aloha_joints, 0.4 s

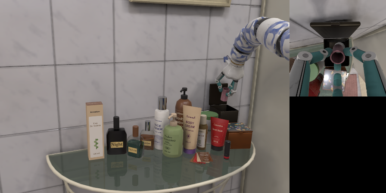R joints 41 15 -22 14 150 27 -65, 936 -374 968, 44 -9 -89, -60 -77 -22, 26, tips 0 -22 146, 19 11 145, -17 9 146. Torso joints 738. Camera -9 441 1238, 89 -38 -25, -39 -92 1
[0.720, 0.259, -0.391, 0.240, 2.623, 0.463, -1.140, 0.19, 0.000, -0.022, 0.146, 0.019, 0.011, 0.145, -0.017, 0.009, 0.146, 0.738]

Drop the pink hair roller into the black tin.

[0.812, 0.302, -0.406, 0.142, 2.646, 0.390, -1.004, 0.08, 0.001, -0.012, 0.142, 0.009, 0.000, 0.140, -0.012, 0.008, 0.144, 0.738]
